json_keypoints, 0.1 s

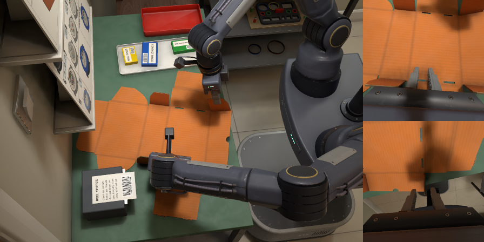R 411 -61 94, -23 13 -97, -21 -97 -8, 34. L 564 99 18, -14 -52 -84, -97 25 0, 21. Base. Camera 620 555 1035, -8 -49 -87, -99 12 3
{"right": {"points": [438.0, -76.1, 209.6, 416.2, -34.7, 95.9, 405.1, -86.9, 91.6]}, "left": {"points": [580.4, 161.8, 119.2, 544.2, 104.6, 18.0, 583.6, 94.3, 18.0]}, "base": [0.0, 0.0, 0.000]}

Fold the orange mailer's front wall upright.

{"right": {"points": [436.1, -49.6, 223.3, 412.1, -13.5, 107.2, 416.1, -75.1, 103.7]}, "left": {"points": [580.0, 160.3, 107.6, 543.5, 104.1, 5.9, 583.2, 93.8, 5.7]}, "base": [0.0, 0.1, 0.000]}
